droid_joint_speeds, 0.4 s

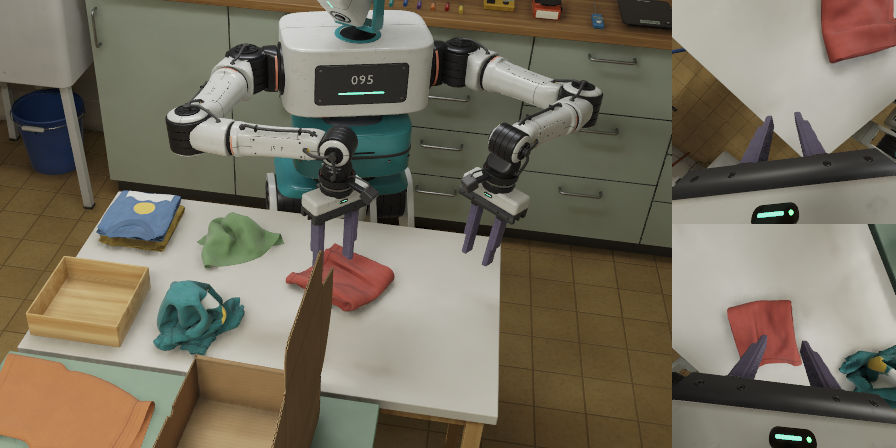R joints 93 27 -85 94 93 -96 39, 471 -102 96, 0 -1 -100, 47 -88 1, 63. L joints 93 42 -84 93 96 -94 -1, 491 190 103, -2 -9 -100, -79 -60 7, 39. Torso joints 282. Base. Camera 1820 -330 1184, -79 14 -59, 14 99 3

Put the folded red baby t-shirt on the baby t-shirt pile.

[0.00, 0.01, 0.01, -0.07, -0.01, -0.01, -0.80, 0.55, 0.00, 0.00, 0.00, 0.00, 0.00, 0.00, 0.00, 0.69, 0.001, 0.000, 0.000, 0.000]
